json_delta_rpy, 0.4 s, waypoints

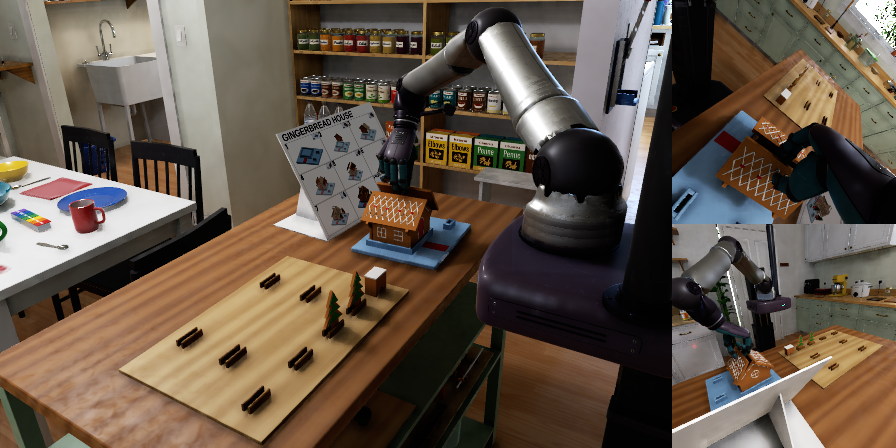R 505 -337 149, 0 -11 -99, -9 99 -11, 16, tips 15 31 124, 24 63 125, 7 62 125, -10 40 66, -22 39 60. Base. Camera -75 803 629, 52 -75 -41, -83 -55 -4

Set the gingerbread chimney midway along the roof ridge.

{"arm": {"position": {"x": -0.4, "y": 11.6, "z": 4.9}, "rotation": {"roll": 0.4, "pitch": -0.1, "yaw": 0.0}, "thumb": {"thumb_x": 0.0, "thumb_y": -0.2, "thumb_z": 0.0}, "index": {"index_x": 0.1, "index_y": -0.8, "index_z": -0.1}, "ring": {"ring_x": -0.1, "ring_y": -0.3, "ring_z": -0.6}, "little": {"little_x": 0.2, "little_y": 0.0, "little_z": 0.1}}, "base": {"forward": 0.0, "left": 0.2, "turn_left": 0.0}}
